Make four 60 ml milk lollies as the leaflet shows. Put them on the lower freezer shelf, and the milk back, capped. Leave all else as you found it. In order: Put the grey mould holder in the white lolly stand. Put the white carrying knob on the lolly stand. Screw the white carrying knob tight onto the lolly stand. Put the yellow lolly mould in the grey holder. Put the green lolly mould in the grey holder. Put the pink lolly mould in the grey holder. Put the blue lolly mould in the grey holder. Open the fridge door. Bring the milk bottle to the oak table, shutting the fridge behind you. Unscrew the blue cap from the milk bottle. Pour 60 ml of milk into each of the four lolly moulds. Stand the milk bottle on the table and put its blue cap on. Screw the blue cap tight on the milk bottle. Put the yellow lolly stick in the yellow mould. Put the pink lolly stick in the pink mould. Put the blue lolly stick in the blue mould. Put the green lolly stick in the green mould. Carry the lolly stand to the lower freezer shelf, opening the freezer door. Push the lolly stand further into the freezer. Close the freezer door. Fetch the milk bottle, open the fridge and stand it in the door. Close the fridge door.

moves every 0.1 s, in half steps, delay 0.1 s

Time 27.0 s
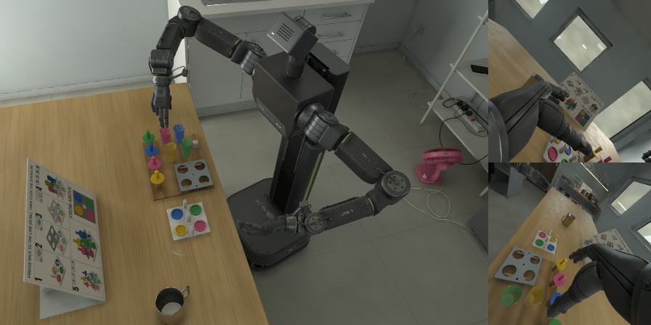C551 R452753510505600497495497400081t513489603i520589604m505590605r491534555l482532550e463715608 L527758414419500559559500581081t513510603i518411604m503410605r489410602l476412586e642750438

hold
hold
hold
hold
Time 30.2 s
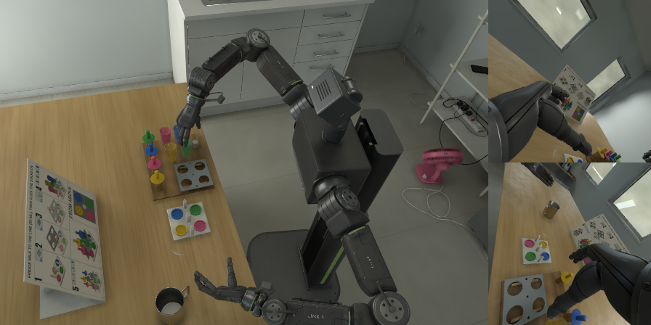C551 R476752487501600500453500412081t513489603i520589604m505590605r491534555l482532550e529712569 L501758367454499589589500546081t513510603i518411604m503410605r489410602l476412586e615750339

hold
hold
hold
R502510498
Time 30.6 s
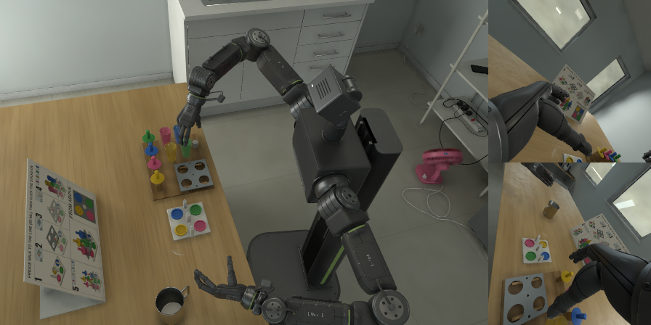C551 R476752488501600499453500412081t513489603i520589604m505590605r491534555l482532550e529712569 L501758368454500589589500546081t513510603i518411604m503410605r489410602l476412586e615750339

R502528502t500503501i500497501m500497500
R502554504t500504501i500495501m500498500
R502578502t500512503i500492502m500494501r500501498l501501498
R502598502t500503500i500497500m500496500r501500500l501500500e488530501
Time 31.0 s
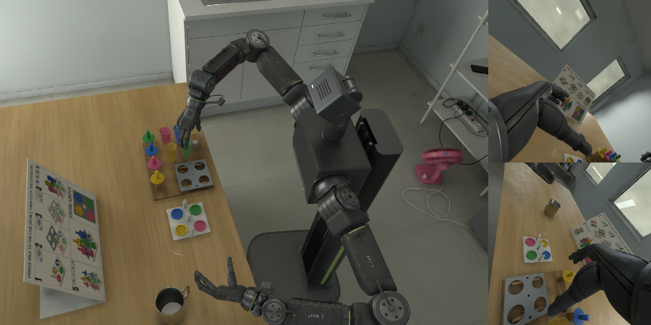C551 R476759487501600500453500412081t513493604i520585605m505587605r491534555l482533550e528715569 L501758368454500589589500546081t513510603i518411604m503410605r489410602l476412586e615750339

R504608500t500508501i500497500m500496500l501500500e486530499
R504612500t500518501i500492501m500492500r500500499l500500498e484532496
R504612500t500501500i500497500m500497500r499500500l499500500e482532494
R504608502t500497499m500500499l500500501
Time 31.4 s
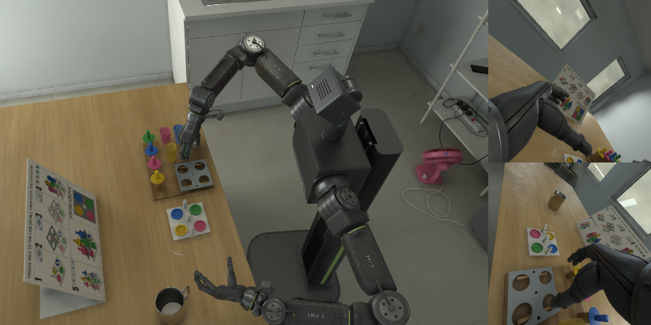C551 R476778487501600499453500412059t513507606i520577606m505580606r492534554l482533549e526720569 L501758368454500589589500546081t513510603i518411604m503410605r489410602l476412586e615750339

R502598502t500501500i500499500m500497500r500501500l501500500
R502576500t500496499i500501500m500498500r500500501l501500500
R502552500t500500499i500499500m500497500
R502528500t501513499i500493500m500493499r500500499l500500499
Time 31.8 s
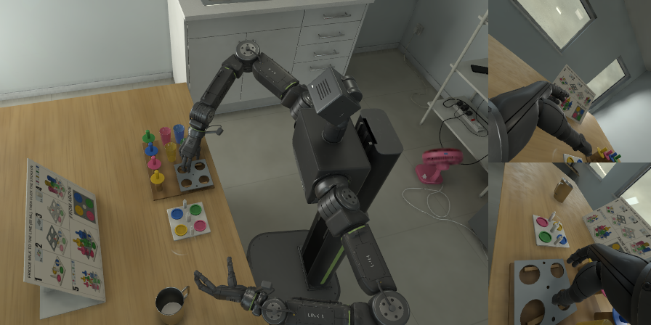C551 R476793487501600499453500411061t513504606i520577606m505578605r492534555l482533549e523725568 L501758368454500589589500546081t513510603i518411604m503410605r489410602l476412586e615750339

Rt500498500i500501500m500499500r500500501l500500501
R502502502502498500500t500496499i500502499m500502500r500500501l500500501
Rr500500501
hold
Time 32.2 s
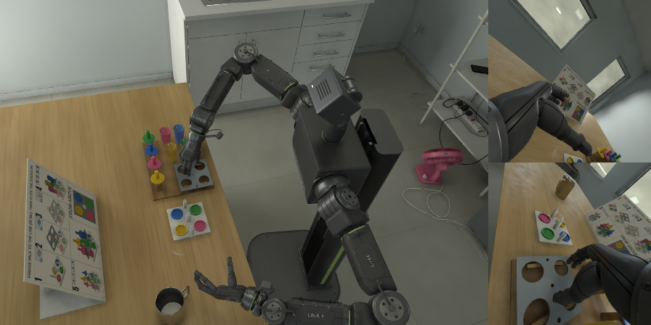C551 R476797487501600500454500411059t513504605i520577606m505576605r492534556l482533550e522726567 L501758368454500589589500546081t513510603i518411604m503410605r489410602l476412586e615750339

hold
R504506502t500499500
R504516502
R504528504498500502500
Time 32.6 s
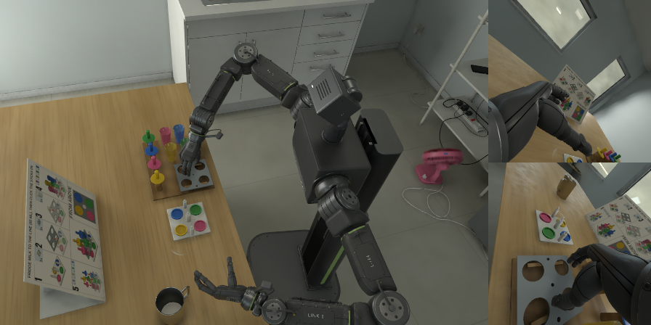C551 R476797487501600500454501411063t513502604i520577605m505577605r492534556l482533550e522726567 L501758368454500589589500546081t513510603i518411604m503410605r489410602l476412586e615750339

R502538504
R502540504e498530504
R502538504
R502534502
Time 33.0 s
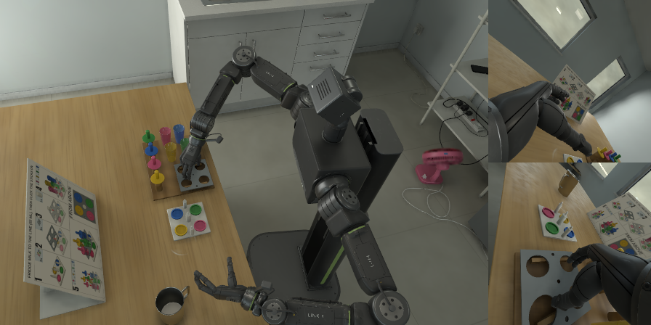C551 R476804487500600499454500411063t513501604i520577605m505577605r492534556l482533550e521729567 L501758368454500589589500546081t513510603i518411604m503410605r489410602l476412586e615750339

R504530502t500505500i500496500m500497500
R504522502t500507500i500494500m500495500
R502514502i500494500m500495500
Rt500506500i500494500m500495500
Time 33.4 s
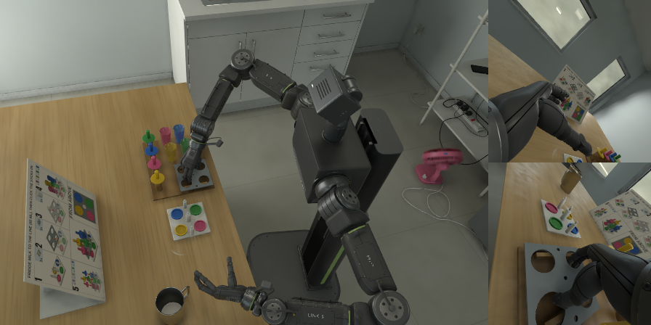C551 R476809488500600499454499411054t513506604i520573605m505574605r492534556l482533550e521733567 L501758368454500589589500546081t513510603i518411604m503410605r489410602l476412586e615749339

Rt500505500i500495500m500495500
Rt500505500i500495500m500495500
Ri500498500m500499500
Rt501513499i500495500m500496499r500500498l500500498
Rt501522496i500491499m499492498
Rt501523496i499489499m499490498r500500497l501500498
Rt501523496i499487499m499488498l501501498
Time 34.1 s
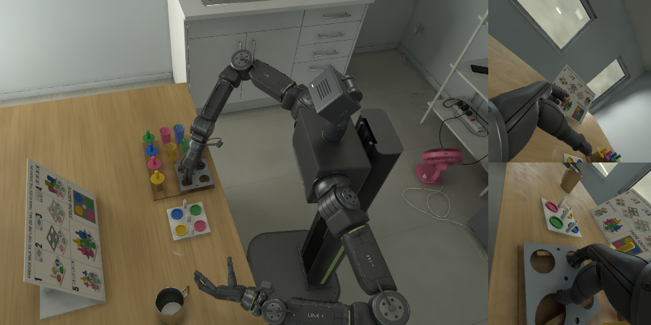C551 R476809488500600499454499411044t513512604i519568605m506570605r492534554l482533549e521733566 L501758368454500589589500546081t513510603i518411604m503410605r489410602l476412586e615749339

Rm499487498r500500498
R502498500i500488498r500500498l500500498
R502492500r500500498l500500498
R502482500
R503466494t502523495m499490498r500500498l500500498
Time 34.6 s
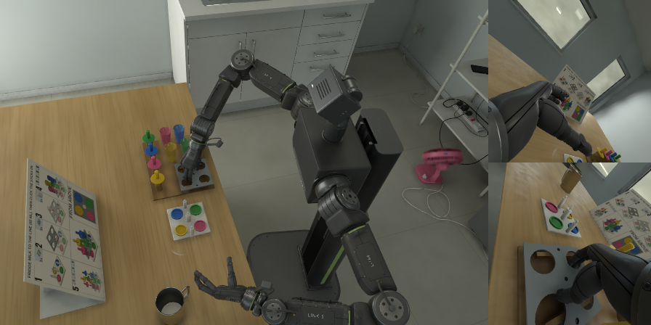C551 R476809488500600499454499411043t513512605i518566605m506568605r492534551l482533546e521733566 L501758368454500589589500546081t513510603i518411604m503410605r489410602l476412586e615749339

R502454482
R500442460
R500436438r500501498l500501499
R500442416e461464444
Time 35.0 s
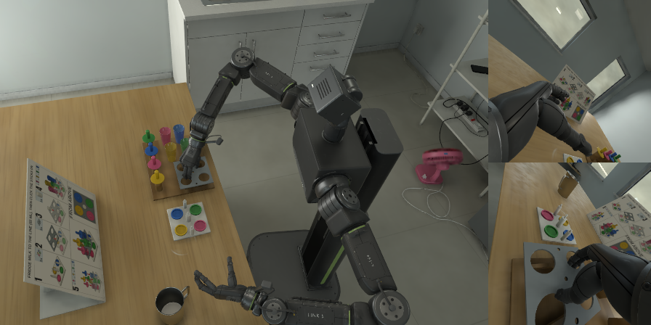C551 R476801483500600499454500411043t513512605i518567605m506568605r492534549l482533544e520731566 L501758368454500589589500546081t513510603i518411604m503410605r489410602l476412586e615749339

R502454402e453462425
R501470390e448474413
R499482385e449486405
R499490383e453494403
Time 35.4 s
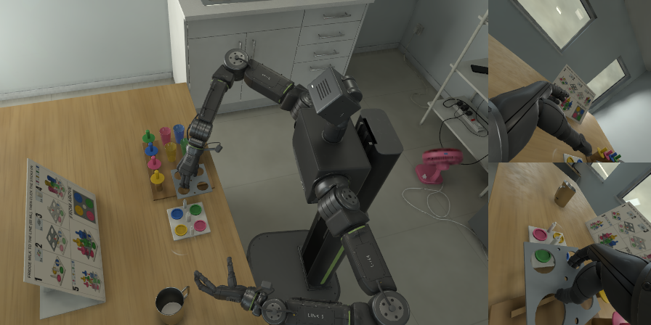C551 R476793465500600500454500411043t513512605i518567605m506568605r492534548l482534543e513724554 L501758368454500589589500546081t513510603i518411604m503410605r489410602l476412586e615750339

R499494385e458500397
R500498394e465504402
R501502404498502502500e474504413
R501506430t501523495i501489499r500501499l500501499
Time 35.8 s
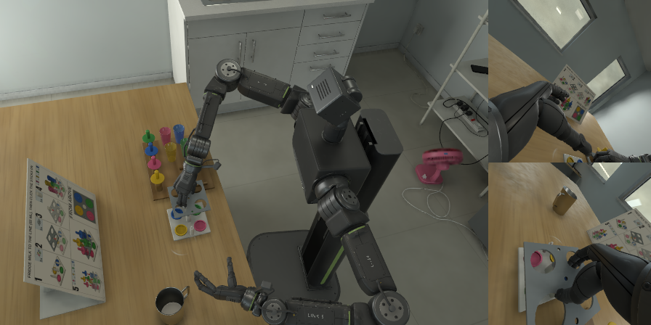C551 R475793445501600500454500411043t513512605i518567605m506568605r492534548l482534543e505724537 L501758368454500589589500546081t513510603i518411604m503410605r489410602l476412586e615750339

R500506456
hold
R502502496
hold
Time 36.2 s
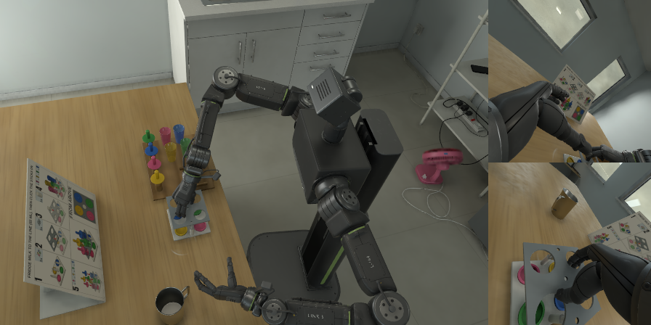C551 R475794437500600500454500411043t513512605i519567605m506568605r492535547l482535542e503725527 L501758368454500589589500546081t513510603i518411604m503410605r489410602l476412586e615750339

hold
hold
R502502500
R502504502
R502510502500500502500
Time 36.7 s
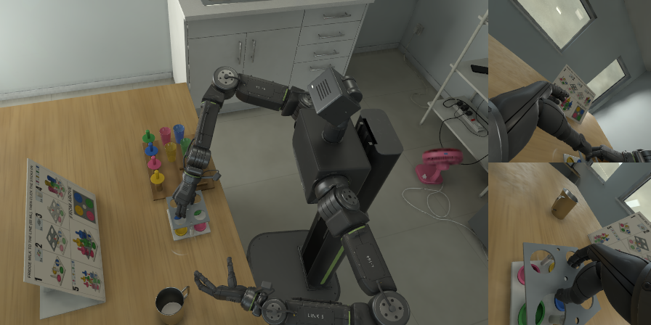C551 R475794437500600499454499411043t513512605i519567605m506569605r492535547l482535542e503725527 L501758368454500589589500546081t513510603i518411604m503410605r489410602l476412586e615750339

R504514502
R504516500
R504518502
R502520502
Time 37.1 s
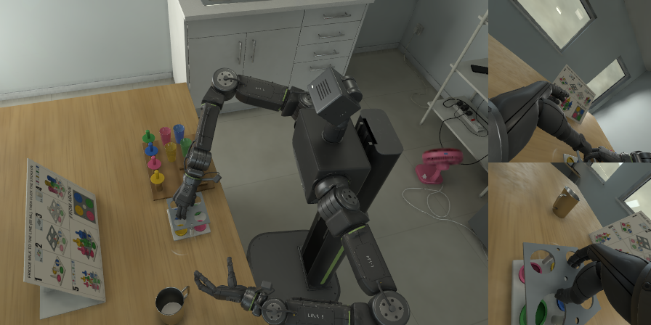C551 R476797437499600499454499411043t513512605i519567605m506569605r492535547l482535542e502727527 L501758368454500589589500546081t513510603i518411604m503410605r489410602l476412586e615750339

R502520502
R502518502
R502518502
R502514502
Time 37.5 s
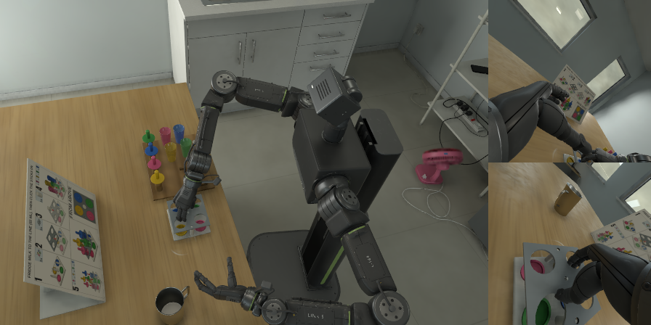C551 R475800437499600499454499411043t513512605i519567605m506569605r492535547l482535542e502729526 L501758368454500589589500546081t513510603i518411604m503410605r489410602l476412586e615750339

R502510502
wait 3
R502500502t501512499i500494500m499494499
Rt501500500i500499500m500499500
Rt500499500i500501500m500501500
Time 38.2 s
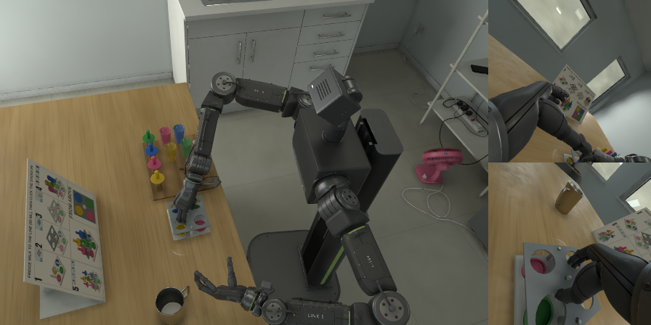C551 R475802437499600499454499411045t513511605i519568606m506569606r492535547l482535542e502730526 L501758368454500589589500546081t513510603i518411604m503410605r489410602l476412586e615750339

Rt500499500i500502500m500502500
Rt500499500i500502500m500502500
Rt500498500i500503500m500503500
Rt500491500i500508500m500507500r500500502l500499503
Ri501506500m499506500r500499503
Rt500495500m499502500r500499506l501498505
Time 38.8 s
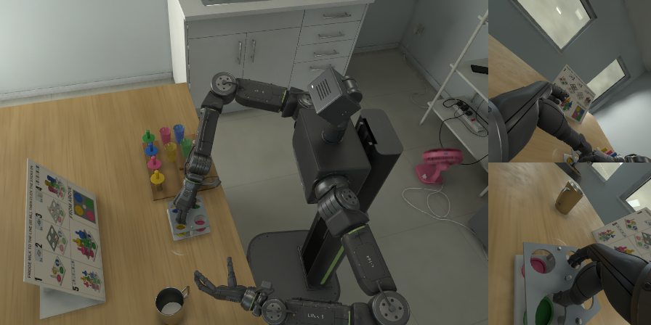C551 R475802437499600499454499411061t513503605i519576606m506577606r492535549l481534545e502730526 L501758368454500589589500546081t513510603i518411604m503410605r489410602l476412586e615750339

Rl500500503
Rt500501500l500500502
Rr500500502l500500501
Rr500500502l501499502
hold
R502496502l500500501
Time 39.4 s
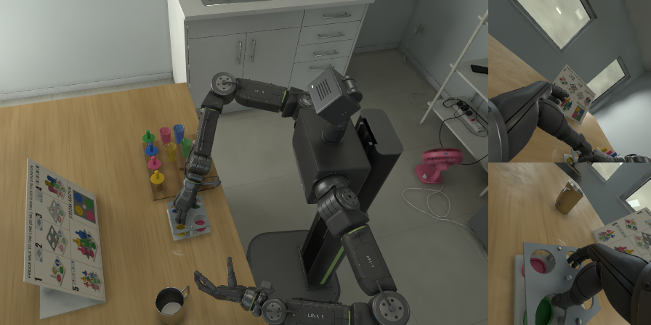C551 R475802437499600499454499411061t513502605i520576606m505576606r492534555l482533549e502730526 L501758368454500589589500546081t513510603i518411604m503410605r489410602l476412586e615750339

R502490502l500500501
R502478502
R504464504
R503456514500504500500t500501500i500501500m500499500e507468513
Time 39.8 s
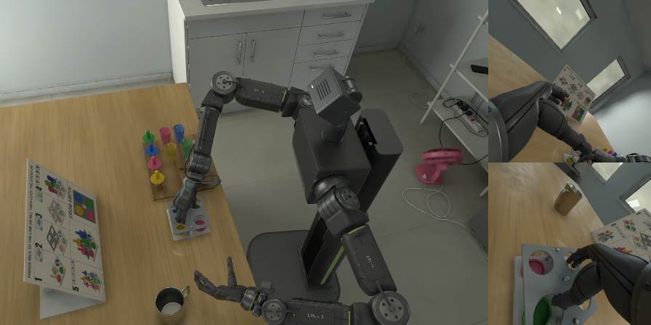C551 R475800437499600499454499411061t513502605i520576606m505576606r492534555l482533550e502729526 L501758368454500589589500546081t513510603i518411604m503410605r489410602l476412586e615750339

R503454534500510500500t500508500i500497500m500496499r500500499l500500499
R502458560500518500500t500503500m500497500r500500501l500499500
R501466589500526500500t500505500m500497500r500499500l500500499
R501474611500532500500t500500499i500500499m500498500r500500501l500500501
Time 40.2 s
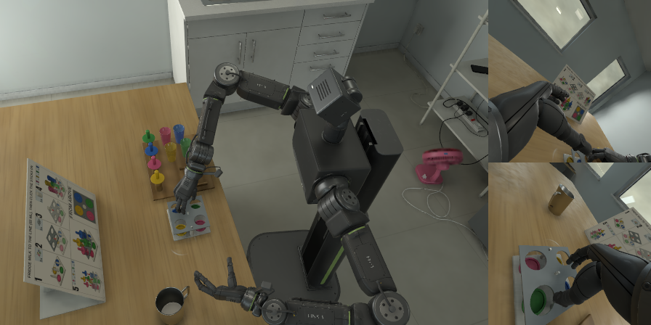C551 R475793444499600499447499415054t513507605i520574606m505573605r492534555l482533550e504724532 L501758368454500589589500546081t513510603i518411604m503410605r489410602l476412586e615750339

R502482623500536500500t500502500i500499500e539488594
R502486627502538498500t500508500i500495500m500495500r500500499l500500499
R502488627502538498500t500502500m500498500r499500500l501500500
R502488627502538498500t500505500m500497500l500500499
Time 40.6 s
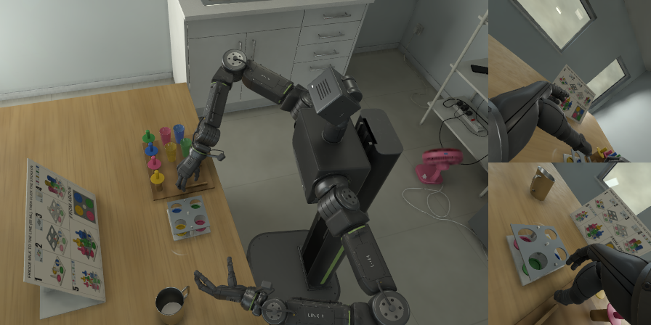C551 R475789467498600500428499430044t513512605i520570605m505569605r492534555l482533550e513722553 L501758368454500589589500546081t513510603i518411604m503410605r489410602l476412586e615750339

R501490629500538498500t499500500r500500501l500500501e564504589
R501488629500538498500t500501500i500499500
R501488629500538498500t500507499i500495499m500496499r500500499l500500499
R501488629502538500500t500501500i500498500m500498500r500500499l501500500
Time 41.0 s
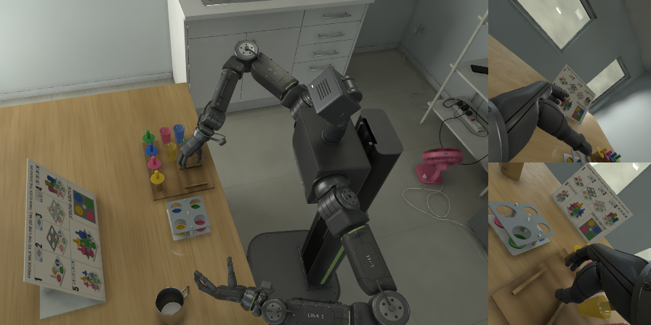C551 R475787487499600499416499446042t513513605i520568605m505567605r492534556l482533550e522722565 L501758368454500589589500546081t513510603i518411604m503410605r489410602l476412586e615750339

R502490627502538500500t500501500i500499500
R502492625502538498500t500508499i500496500m500496500r500500499l500500499
R502494623502536498500t500501500i500498500m500498500r500500501l500500501e577522552
R503500615502534498500t500504500i500497500m500497500r500500501l500501500
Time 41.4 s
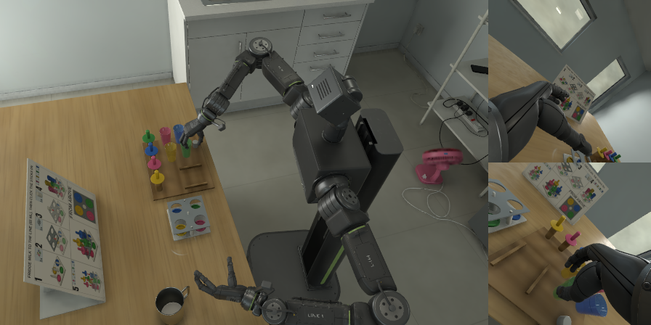C551 R475785509499600500406499467032t513519604i520564605m505563605r492534555l482533549e536727579 L501758368454500589589500546081t513510603i518411604m503410605r489410602l476412586e615750339

R502508605500532500500t500496500i500499500m500500501l500500501
R502526585500526500500t500497500
R502548559502518498500
R501556534m500500499
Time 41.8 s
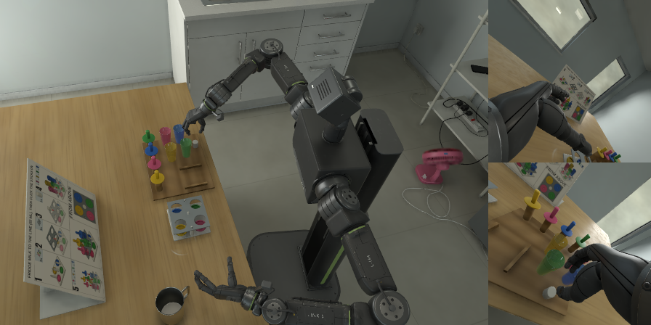C551 R475788526499600499401499484033t513517604i520562605m505563606r492534556l482533550e548732586 L501758368454500589589500546081t513510603i518411604m503410605r489410602l476412586e615750338

R501552514502504500500
R502534504
R504518500
hold
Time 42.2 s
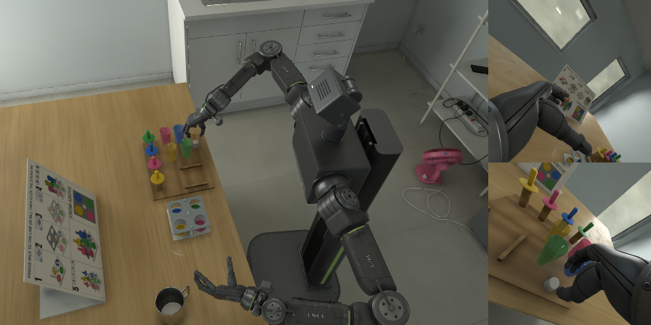C551 R475796529500600500401500487034t513516604i520562605m505563605r492534556l482533550e548734586 L501758368454500589589500546081t513510603i518411604m503410605r489410602l476412586e615750338

hold
hold
R500508502
R500518502
R500532502498500498500
